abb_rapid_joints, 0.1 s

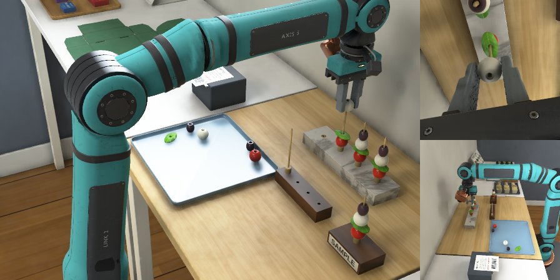R joints -1 2 87 0 91 -90, 681 9 156, 0 0 -100, -100 -1 0, 27. Camera -93 -864 834, 37 74 -57, 90 -44 0
MoveAbsJ [-0.8,2.4,87.0,0.1,90.5,-89.6], vmax, fine, tool0;
g_MoveTo 27.1;

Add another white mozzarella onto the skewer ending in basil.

MoveAbsJ [-0.7,2.1,91.1,0.1,86.7,-89.7], vmax, fine, tool0;
g_MoveTo 25.5;
